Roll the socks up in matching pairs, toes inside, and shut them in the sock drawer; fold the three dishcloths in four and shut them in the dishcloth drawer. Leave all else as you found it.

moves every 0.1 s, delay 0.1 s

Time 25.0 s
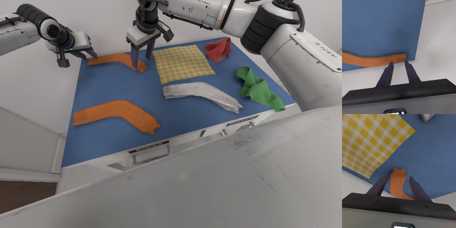C558 R466585370468591526439501421074e556531320 L402585381483575564403500474040e398528264 E481558

L500499500501500500500
hold
hold
hold
R498505502 L499505503
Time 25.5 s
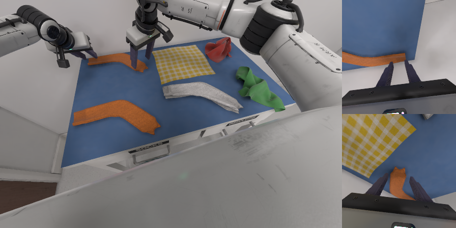C558 R465585370467591526439501421077e555531320 L402585381483574565403500474040e398529264 E481558

R496511503 L498510507
R496515504 L498513510
R496515504 L498512510
R495513503 L499511509
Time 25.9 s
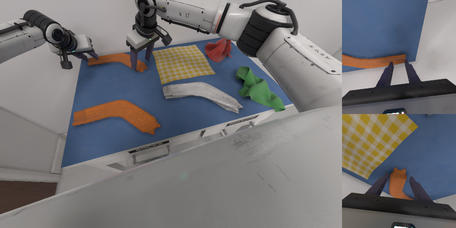C558 R464589371467591526439501421077e554533320 L401589384483574565403500474040e400531266 E481558

R497510503 L498509507
R498505502 L499505504
hold
R500500500
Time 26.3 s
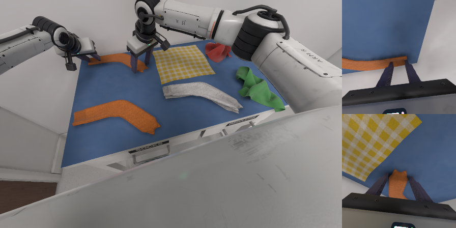C558 R463593372467591526439501421077e551535320 L400592387483574565403500474040e404534268 E481558

hold
R500501500500500501460 L500501500500500500490
L500501500500500500490
R500500500 L500501501500500500490
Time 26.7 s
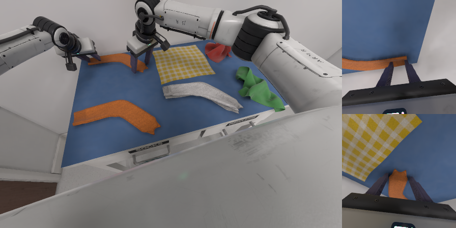C558 R463593372467591526439500421077e552536320 L400592387483574565403500474040e404534269 E481558

L500501500500500500490
L499501500500500500490
hold
L500501500
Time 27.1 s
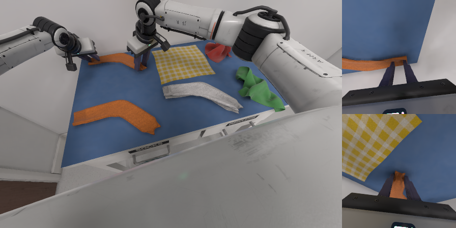C558 R463593372466590526439500421038e552536320 L400592387483574565403500475030e404534268 E481558

hold
hold
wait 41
R500500500500500499490 L500501500499500500490
R500500500500500499490 L500501500499500500490
